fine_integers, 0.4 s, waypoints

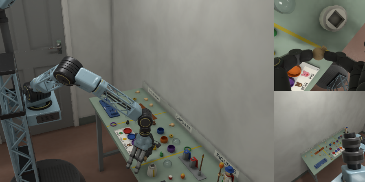R 554 -588 48, 1 -3 -100, -89 -46 0, 22, tips 0 -26 158, 30 109 168, 0 19 160, -30 111 168. Base. Camera 14 -1658 1138, 36 80 -47, 92 -40 2
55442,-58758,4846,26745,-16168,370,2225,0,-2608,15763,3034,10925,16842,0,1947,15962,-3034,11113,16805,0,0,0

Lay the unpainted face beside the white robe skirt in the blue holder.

55309,-49748,7691,25651,-19049,5003,779,0,-2368,15671,3034,10888,16865,0,1684,15855,-3034,11597,16417,-4,0,0
